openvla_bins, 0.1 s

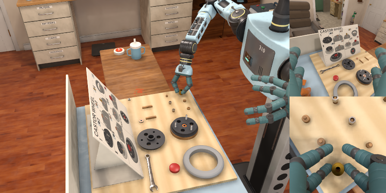R 180 -29 1474, -16 97 16, -93 -20 32, 13, tips 19 -15 131, 19 14 130, -19 17 131, -19 -17 131. L 289 6 776, -87 1 49, 36 -67 65, 112, tips 19 66 131, 19 -66 131, -19 -66 131, -19 66 131. Base. Camera 942, -4 -79 -62

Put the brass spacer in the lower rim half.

128 128 128 128 128 128 7 128 132 127 128 123 126 128 123 126 128 133 126 128 128 128 128 128 128 255 128 128 128 128 128 128 128 128 128 128 128 128 128 128 128
